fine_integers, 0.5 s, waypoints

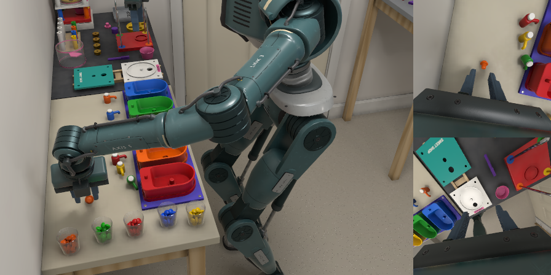R 355 -341 169, 0 0 -100, -30 -95 0, 60. L 559 293 50, 2 -29 -96, -100 -3 -1, 29. Base. Camera 456 1056 801, -18 -76 -63, -97 23 0
35459,-34134,16887,31034,-4751,12,5984,55870,29255,5013,20987,-20386,3192,2912,0,0,0

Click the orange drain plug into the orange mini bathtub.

35480,-34133,16889,31031,-4750,12,5984,55858,30476,4400,17877,-17346,7623,2540,10,-5,-3
